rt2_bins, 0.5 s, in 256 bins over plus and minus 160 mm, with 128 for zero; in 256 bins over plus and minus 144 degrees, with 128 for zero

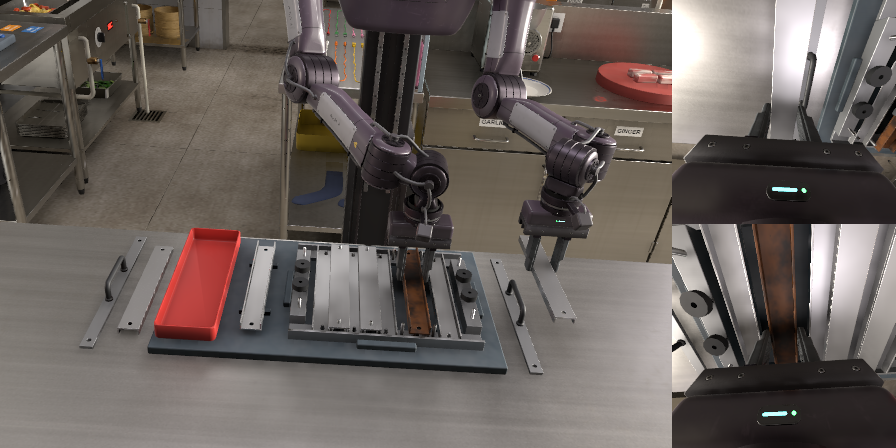R 473 39 53, 0 0 -100, 1 -100 0, 35. L 471 273 93, 0 0 -100, 1 -100 0, 35. Base. Camera 1433 -131 739, -85 2 -52, -2 100 7

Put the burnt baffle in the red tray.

0 129 70 154 128 128 128 196 128 128 128 128 128 128 254 128 128 128
